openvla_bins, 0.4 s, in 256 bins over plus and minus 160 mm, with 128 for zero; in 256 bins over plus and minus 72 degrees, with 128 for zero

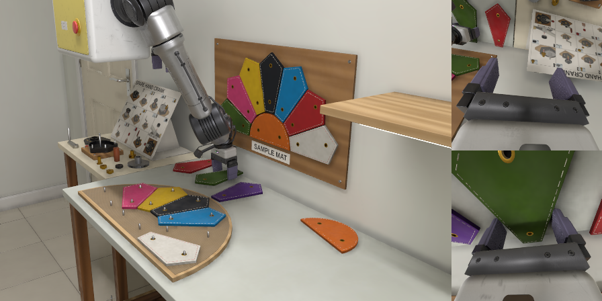R -4 80 1769, 5 94 35, -58 -26 77, 85. L -240 -323 1846, 0 95 31, -59 -25 77, 94. Base. Camera 639, 0 -95 -31

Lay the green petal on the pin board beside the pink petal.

110 102 106 128 138 132 195 128 128 128 128 128 128 255 128 128 128
